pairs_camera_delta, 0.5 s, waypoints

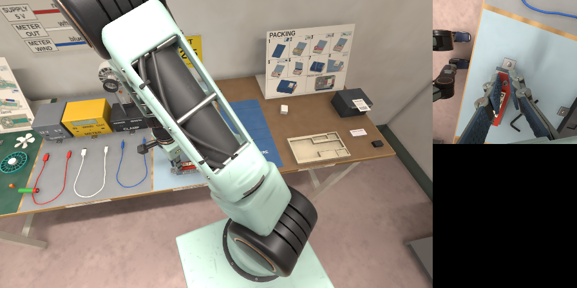R -152 77 791, -1 55 83, -67 -62 40, 15. Base. Camera 754, 0 -56 -83

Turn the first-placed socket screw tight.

position x=+0 y=+0 z=+0 rotation rx=-0.1 ry=+3.8 rz=+5.6 grip=-15 | base forward=+0 left=+0 turn_left=+0.0
